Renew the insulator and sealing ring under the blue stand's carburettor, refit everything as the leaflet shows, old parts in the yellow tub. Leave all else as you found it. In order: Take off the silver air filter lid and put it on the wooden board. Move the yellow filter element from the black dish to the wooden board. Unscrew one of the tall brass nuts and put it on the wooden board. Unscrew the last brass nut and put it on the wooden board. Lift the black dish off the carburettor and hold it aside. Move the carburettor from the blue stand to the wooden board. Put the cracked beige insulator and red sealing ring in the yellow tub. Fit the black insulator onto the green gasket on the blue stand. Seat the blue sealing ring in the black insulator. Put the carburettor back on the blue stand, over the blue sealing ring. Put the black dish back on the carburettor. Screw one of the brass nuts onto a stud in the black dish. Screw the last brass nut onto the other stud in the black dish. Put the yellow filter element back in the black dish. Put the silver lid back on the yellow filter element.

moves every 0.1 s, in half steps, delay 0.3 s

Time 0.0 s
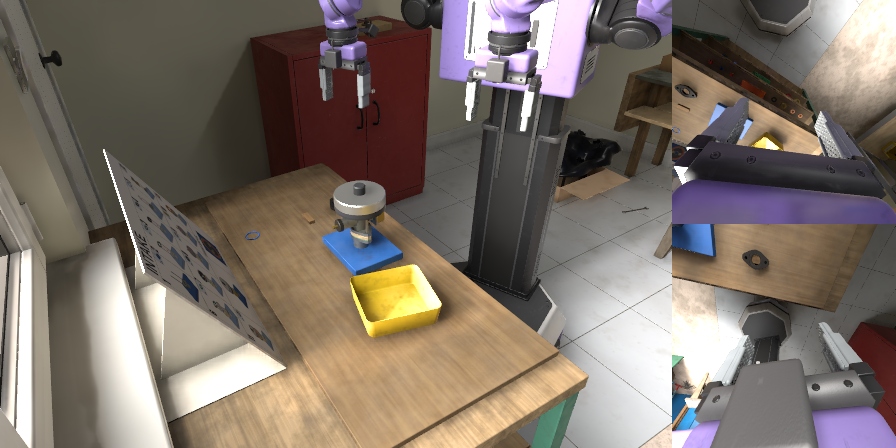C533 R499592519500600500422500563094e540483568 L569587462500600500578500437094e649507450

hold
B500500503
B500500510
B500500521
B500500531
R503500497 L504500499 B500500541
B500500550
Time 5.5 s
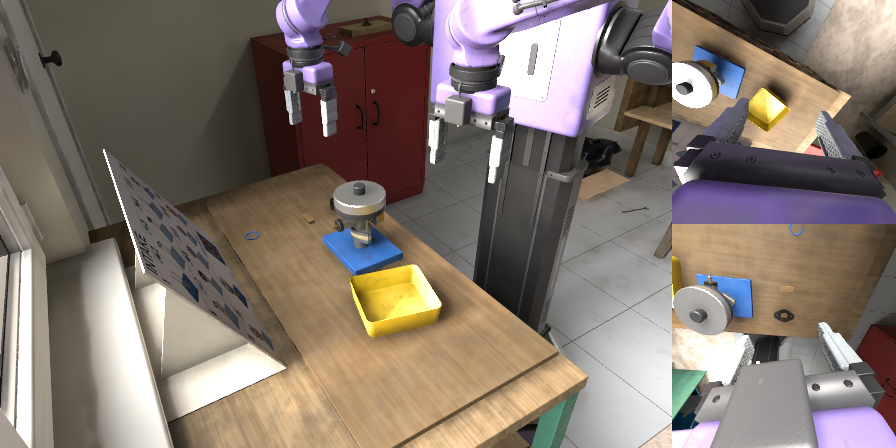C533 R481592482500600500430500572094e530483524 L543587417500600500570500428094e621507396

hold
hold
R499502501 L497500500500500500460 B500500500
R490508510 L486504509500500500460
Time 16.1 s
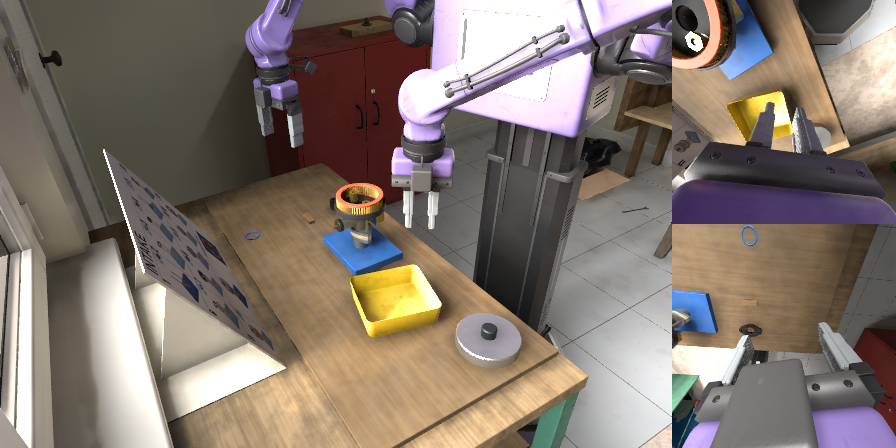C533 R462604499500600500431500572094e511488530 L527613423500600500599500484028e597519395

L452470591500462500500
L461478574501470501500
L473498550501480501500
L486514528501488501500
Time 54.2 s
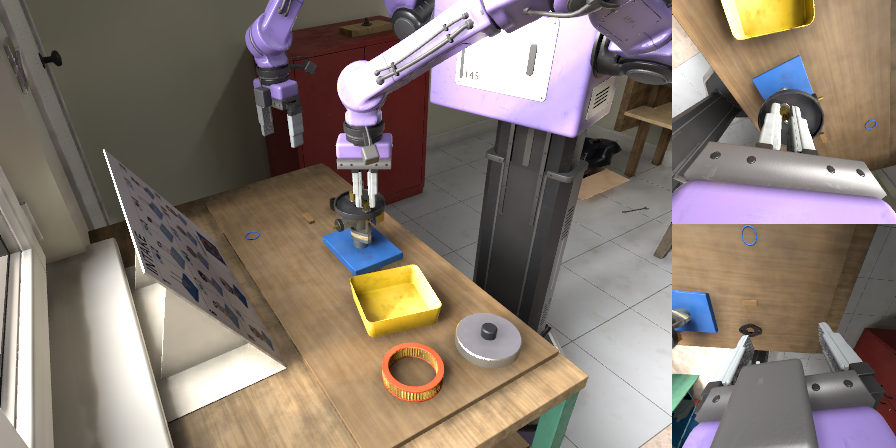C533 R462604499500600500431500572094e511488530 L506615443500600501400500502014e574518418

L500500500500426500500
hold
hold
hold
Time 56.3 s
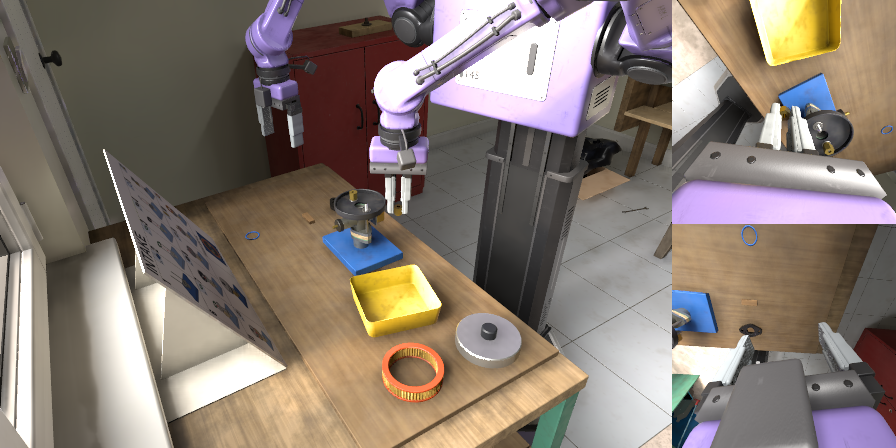C533 R462604499500600500431500572094e511488530 L521615433500600500403500526014e586513408

L554546469500610500500
L554548469500606500500
L547556473500592500500
L537562480500574500500e501526484
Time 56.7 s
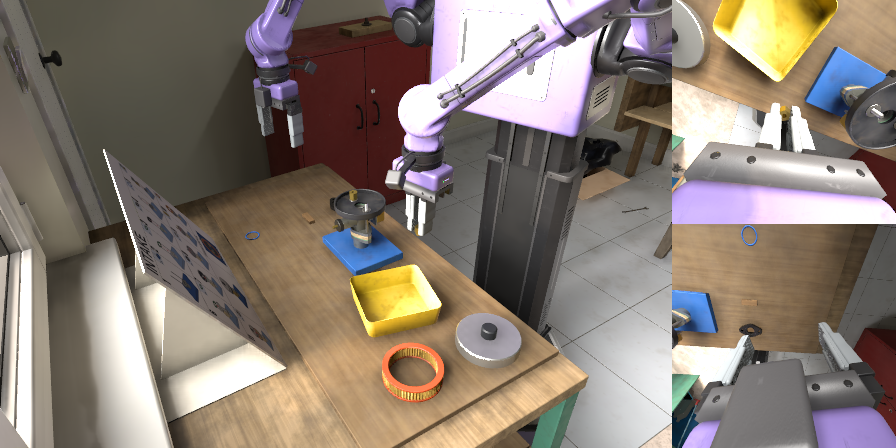C533 R462604499500600500431500572094e511488530 L530622427500600500440500580014e591515402

L521570487500546500500
L511572494500524500500
L503562497
L500548500499502501500
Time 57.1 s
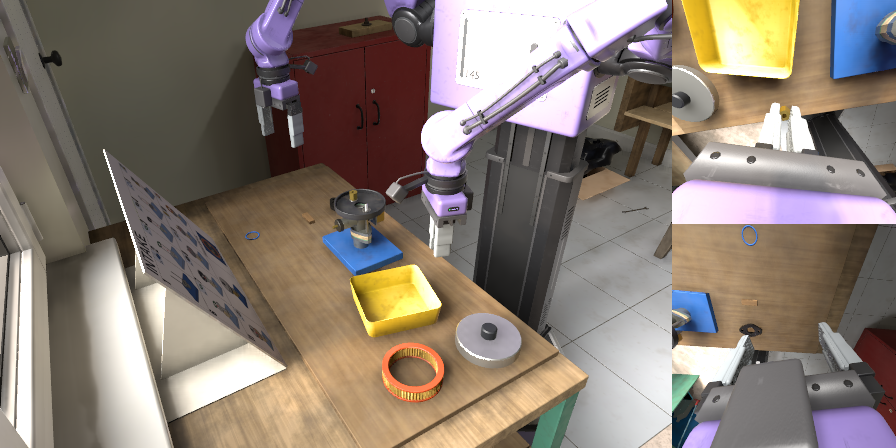C533 R462604499500600500431500572094e511488530 L538632423500600500492500600014e594520396

L500528500
hold
hold
hold
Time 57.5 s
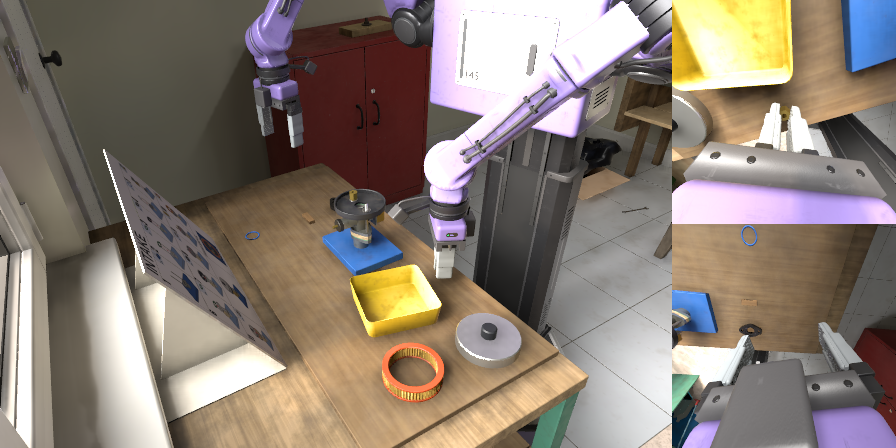C533 R462604499500600500431500572094e511488530 L539643422500600500503500600014e590526396

hold
L500500500500500500514
L500500500500500500512
hold
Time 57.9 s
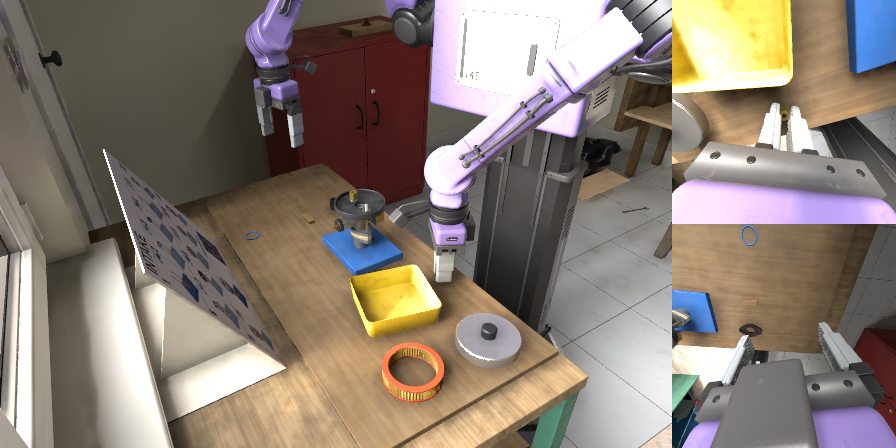C533 R462604499500600500431500572094e511488530 L540644422500600500503500600014e589527396

hold
hold
hold
L500480500
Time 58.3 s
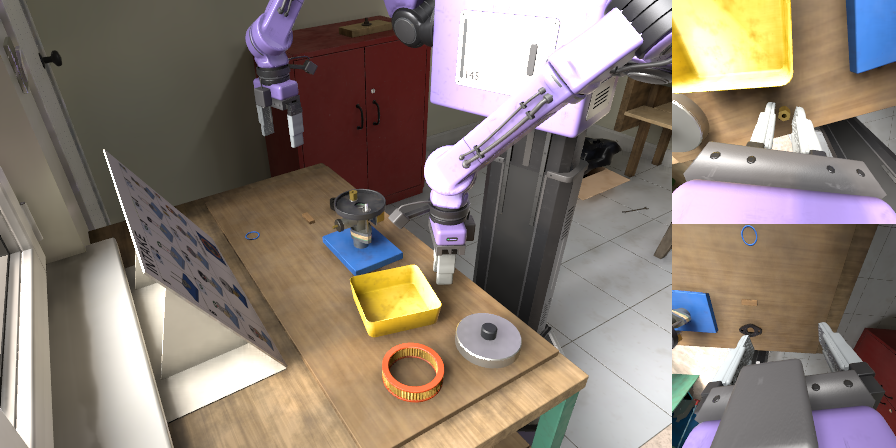C533 R462604499500600500431500572094e511488530 L540644422500600500503500600026e589527396

L500456500500502500500
L496420504500510500500
L492398509500520500500
L479390518500540500500
L468400527500562500500
L455422534500584497500
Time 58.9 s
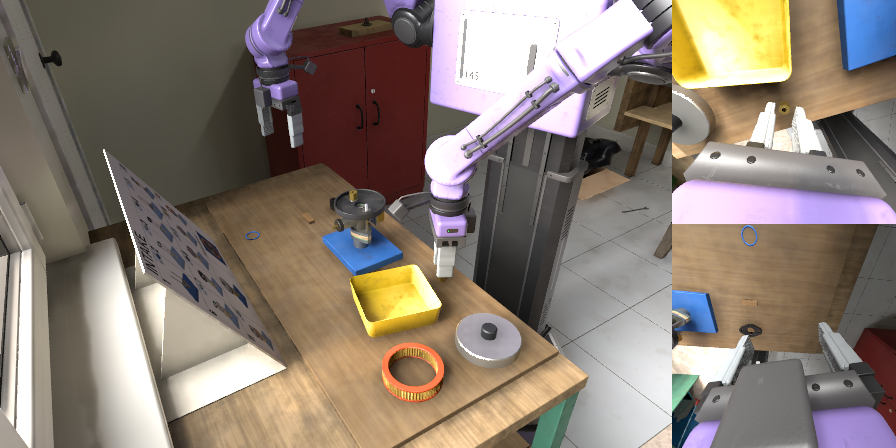C533 R462604499500600500431500572094e511488530 L539638422500600500504500600026e592523396

L446444540500600497500e475490523
L442460544501610499500e460500526
L439470547500614500500
L441474548500614500500
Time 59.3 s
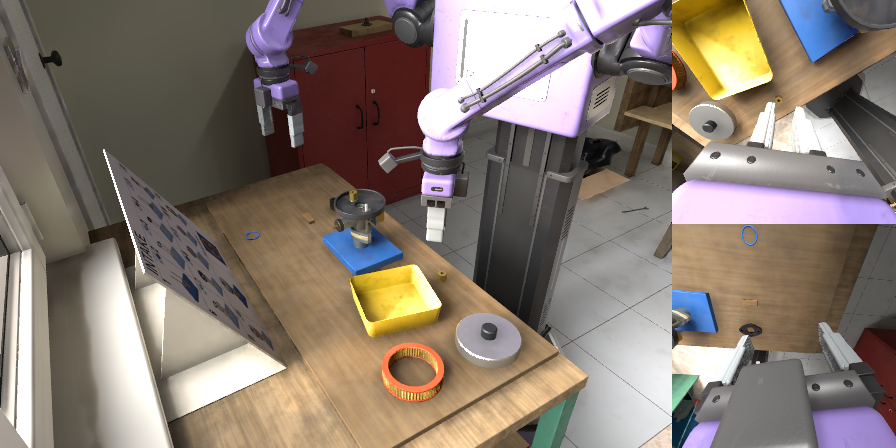C533 R462604499500600500431500572094e511488530 L535621426499600500535501594026e596516398

L441476548500614500500
L439476547500614500500
L439476547501616501500
L439476547501616501500
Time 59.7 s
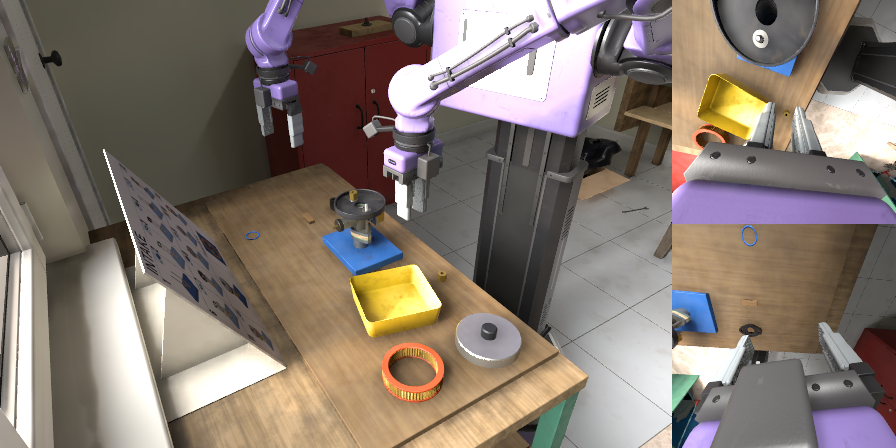C533 R462604499500600500431500572094e511488530 L525615433500600500585500553026e589516402

L439474547500616500500e456514538
L439476547500614500500e455512543
L441476545500612500500
L448480541500600500500
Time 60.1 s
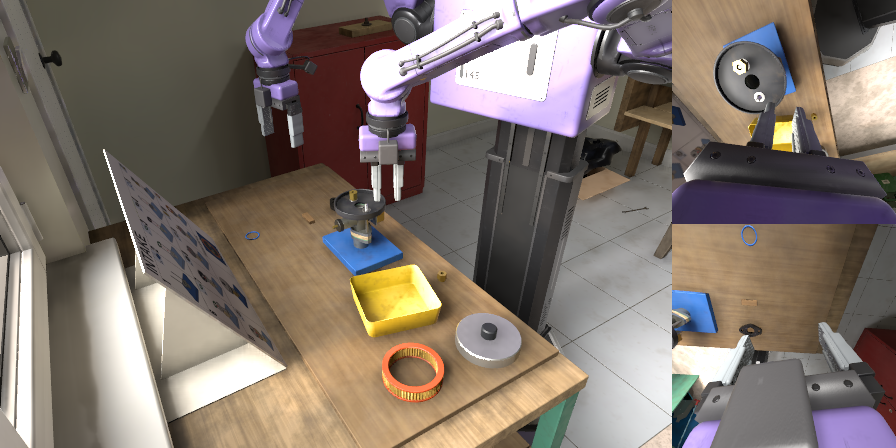C533 R462604499500600500431500572094e511488530 L514611442500600500599500487026e582519407

L458488534500584500500
L470502524501560501500
L482518513501536501500
L492518506500518500500
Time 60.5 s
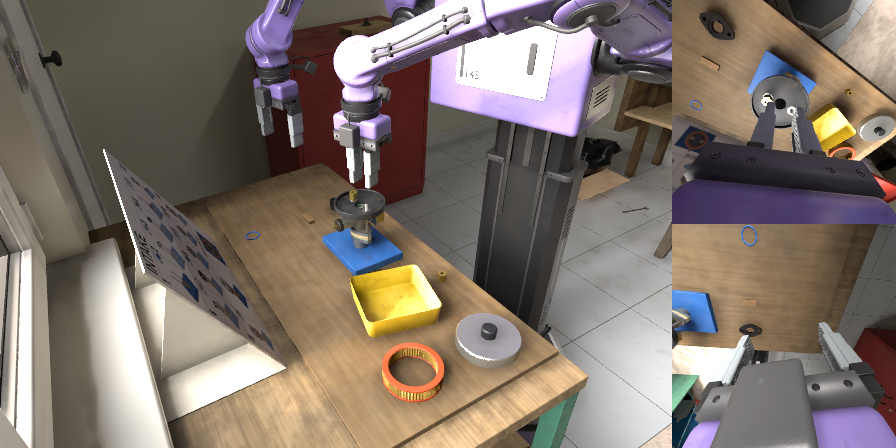C533 R462604500500600500431500572094e511488530 L504607449500600500571500429026e574522414

hold
hold
hold
L500516500
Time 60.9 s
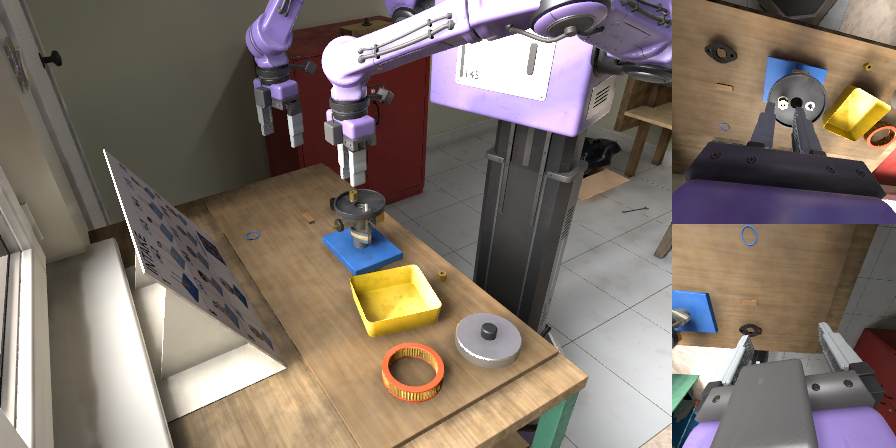C533 R462604499500600500431500572094e511488530 L500608453500600500548500412026e571525417

L500530500
L500542500
L500540500
L500528500
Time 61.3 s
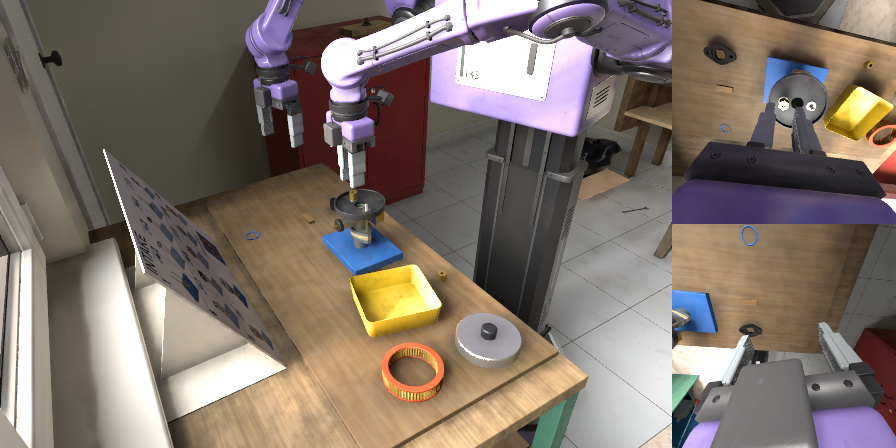C533 R462604500500600500431500572094e511488530 L500609453500600500547500412026e570525417

L500514500
hold
hold
hold
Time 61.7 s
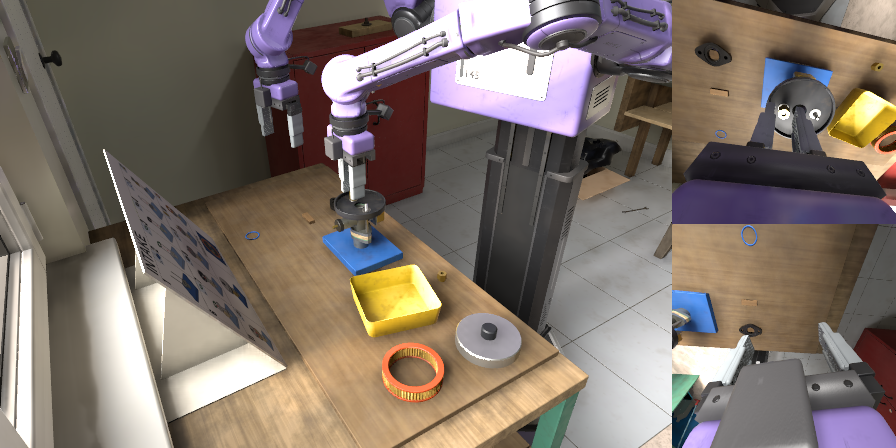C533 R462604499500600500431500572094e511488530 L500616453501600500547500412026e569529417

L500500500501500501474
hold
hold
hold
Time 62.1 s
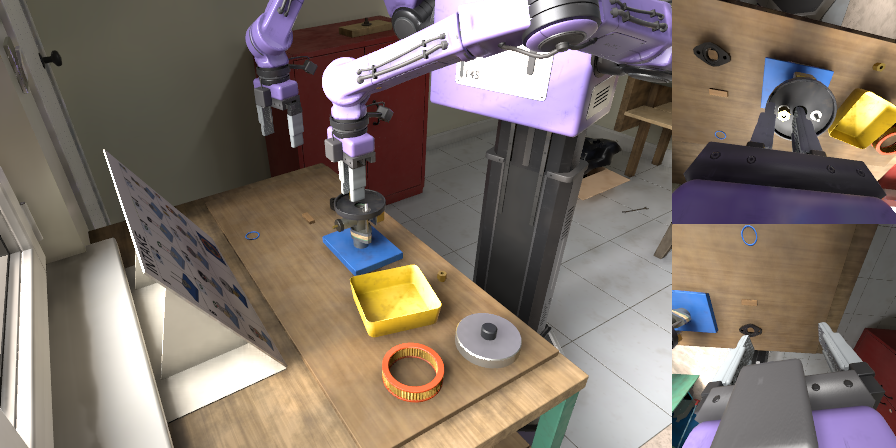C533 R462604499500600500431500572094e511488530 L500616453500600500547500412026e569529417

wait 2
L501498499500452500500
L501498499500406500500e500490508
L501498499500368500500
L500498500500360500500
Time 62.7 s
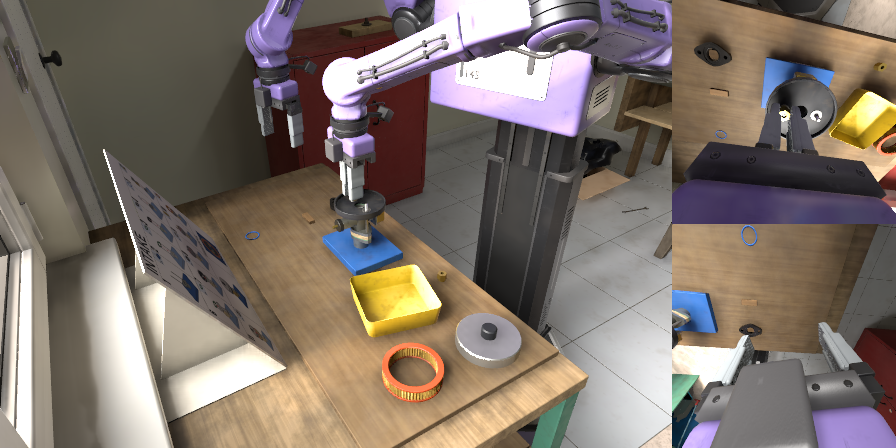C533 R462604499500600500431500572094e511488530 L500616453500600500548500412014e569529417

L500498500500356500500
L500498500500356500500e497488511
L500498500500356500500
L500498500500358500500
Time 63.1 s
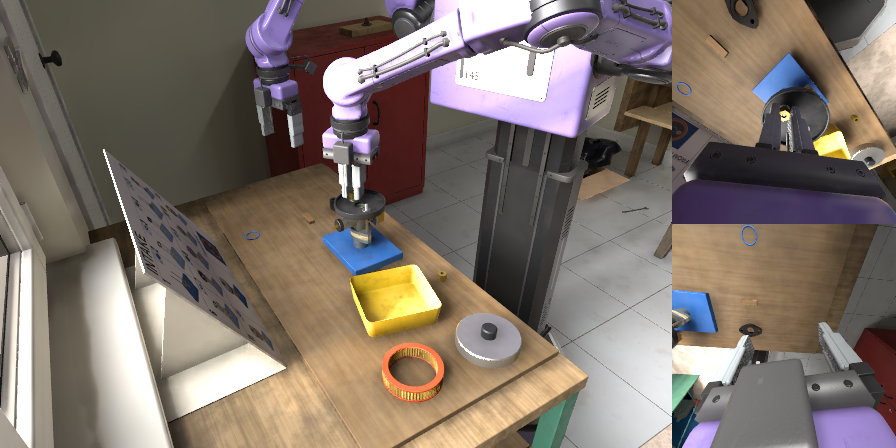C533 R462604500500600500431500572094e511488530 L500616453500600500594500467014e569528418

L500498500500358500500
L500498500500356500500e499484516
L500498500500356500500
L500498500500356500500
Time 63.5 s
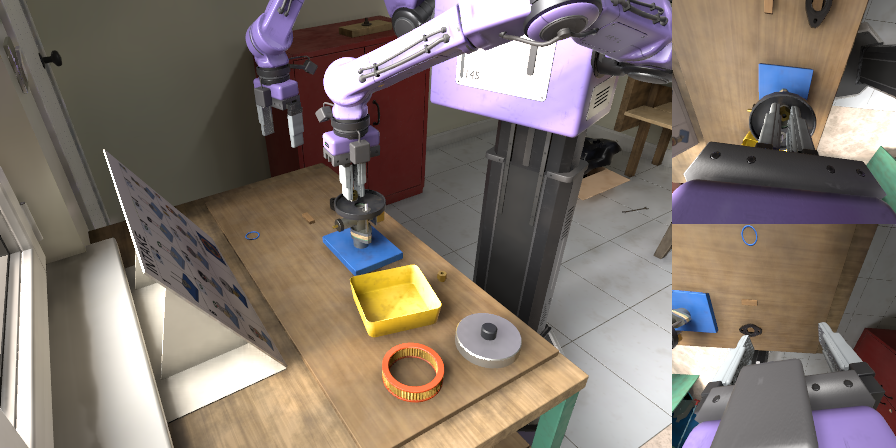C533 R462604499500600500431500572094e511488530 L500616453500600500587500549014e569526419

L499498499500356500500
L499498499500356500500
L499498499500358500500e499484521
L499498499500358500500
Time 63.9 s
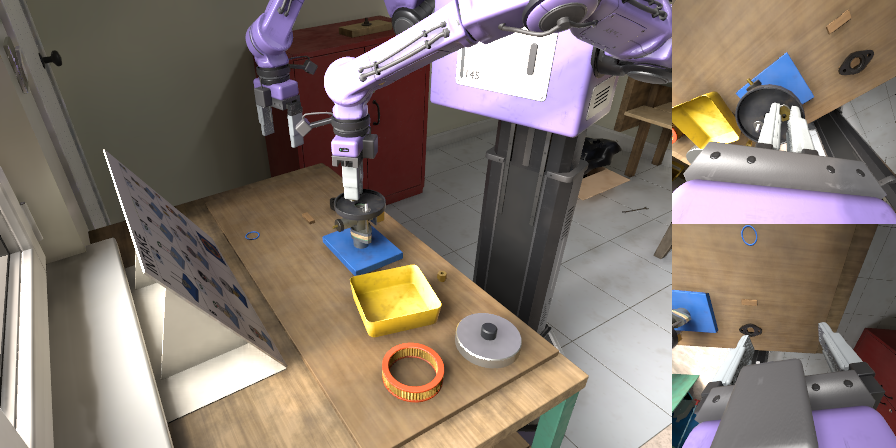C533 R462604500500600500431500572094e511488530 L500616453500600500520500598014e569524421

L499498499500356500500
L499498499500356500500
L499498499500356500500e499490513
L499498499500358500500
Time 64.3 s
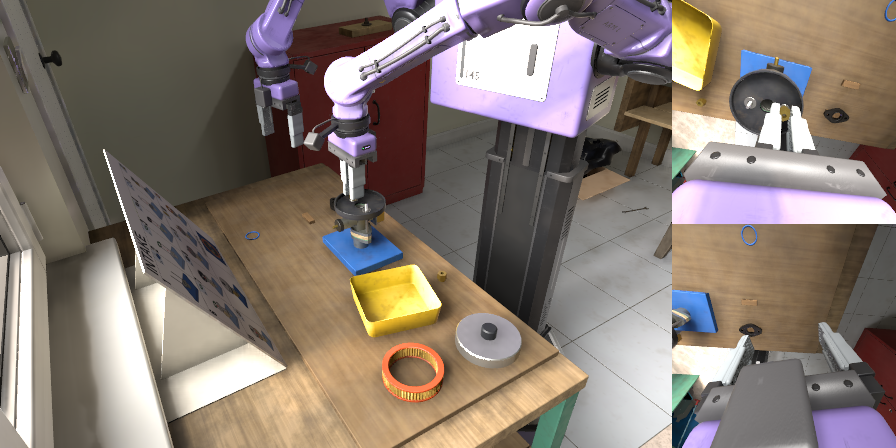C533 R462604500500600500431500572094e511488530 L500616453500600500440500580014e569522424

L500498497500356500500e500498500
L500498497500356500500
L500498497500356500500
L500498497500364500500
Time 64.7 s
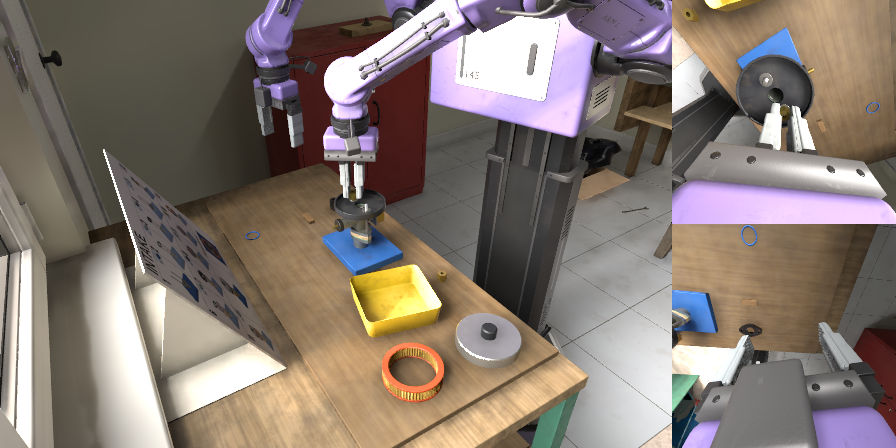C533 R462604500500600500431500572094e511488530 L500616453500600500400500508014e569520427

L500498497500404500500
L501498499500450500500
hold
hold
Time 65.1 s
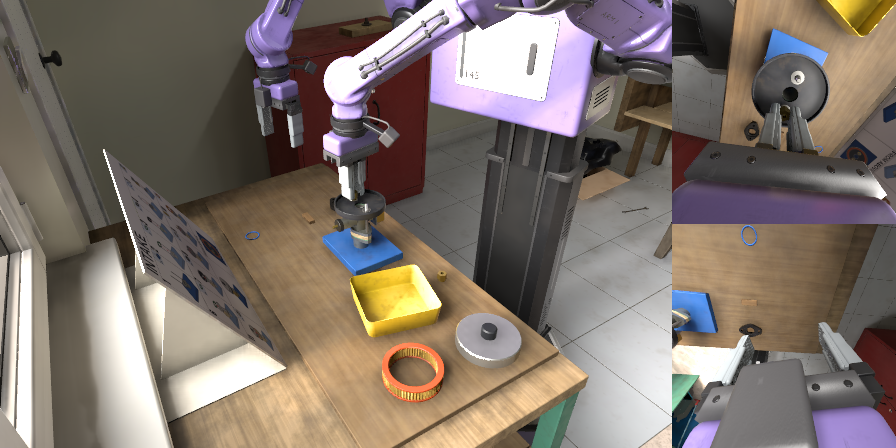C533 R462604500500600500431500572094e511488530 L500616453500600500427500432014e569519428

hold
L501498499500500500514
L501498499500500500509
L501500499500508500500
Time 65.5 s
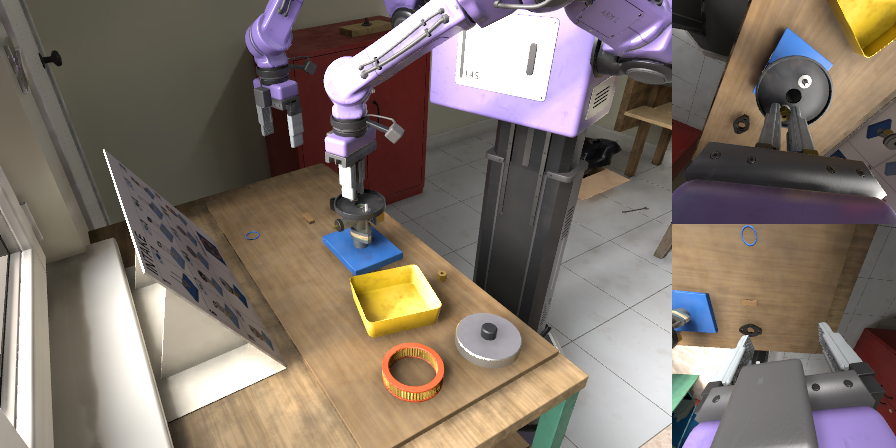C533 R462604500500600500431500572094e511488530 L500616453500600500437500423014e569518429

L500502500500548500500
L499502501499594499500
L499500501500630500500
L500498500500644500500
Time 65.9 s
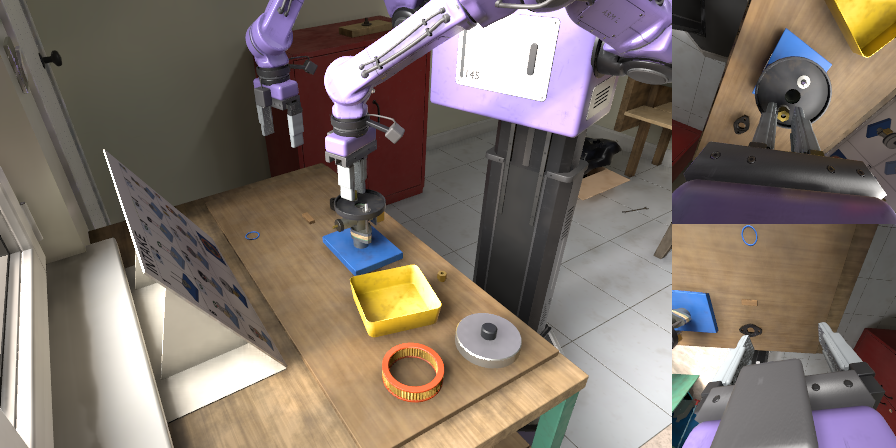C533 R462604499500600500431500572094e511488530 L500616453500600500435500424023e569518429

L501500499500646500500e501514479
L503500500500646500500
L500500500500646500500
L500500500500648500500
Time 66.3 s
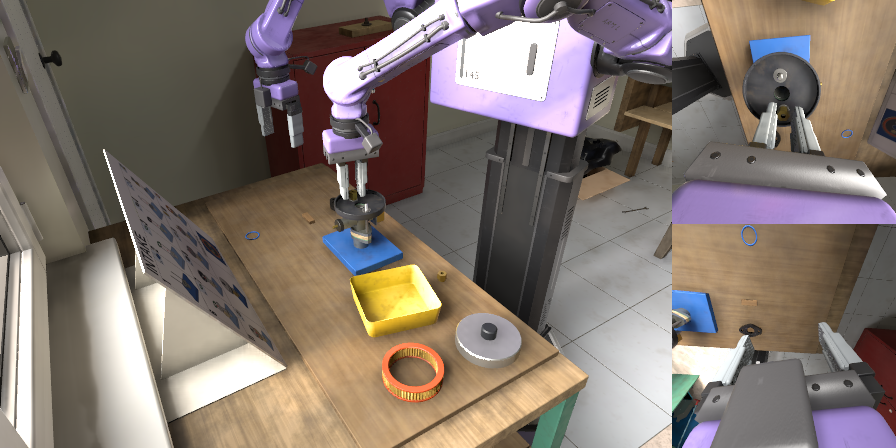C533 R462604499500600500431500572094e511488530 L500616453500600500401500488023e569521425

L500500500500648500500
L500500500500648500500e501510490
L501500501500646500500
L500500500500646500500
